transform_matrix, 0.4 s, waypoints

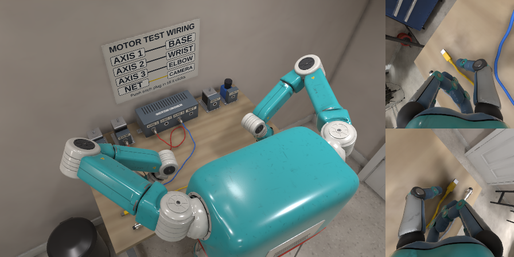R 305 -295 52, 1 -60 -80, -100 -3 1, 38, tips 0 -28 123, -17 0 77, 0 23 123, 11 0 99. L 284 332 52, -1 62 -79, 100 0 -2, 35, tips 0 25 123, -17 0 77, 0 -23 123, 11 0 98. Base. Camera -238 379 1048, 57 -30 -76, -45 -89 2
right matrix: 0.027 -1.000 0.014 0.305 -0.796 -0.030 -0.605 -0.295 0.605 0.005 -0.796 0.052; gripper: 0.038; thumb: 0.000 -0.028 0.123; index: -0.017 0.000 0.077; middle: 0.000 0.023 0.123; ring: 0.011 0.000 0.099
left matrix: 0.012 1.000 -0.011 0.284 0.787 -0.003 0.617 0.332 0.616 -0.016 -0.787 0.052; gripper: 0.035; thumb: 0.000 0.025 0.123; index: -0.017 0.000 0.077; middle: 0.000 -0.023 0.123; ring: 0.011 0.000 0.098
base: 0.000 0.000 0.000

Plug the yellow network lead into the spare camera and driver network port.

right matrix: 0.028 -1.000 0.014 0.306 -0.796 -0.031 -0.605 -0.294 0.605 0.005 -0.796 0.052; index: -0.017 0.000 0.079; middle: 0.000 0.024 0.122; ring: 0.015 0.000 0.092
left matrix: 0.012 1.000 -0.011 0.284 0.787 -0.003 0.616 0.332 0.616 -0.016 -0.787 0.052; gripper: 0.024; thumb: 0.000 0.014 0.124; index: -0.017 0.000 0.079; ring: 0.016 0.000 0.093
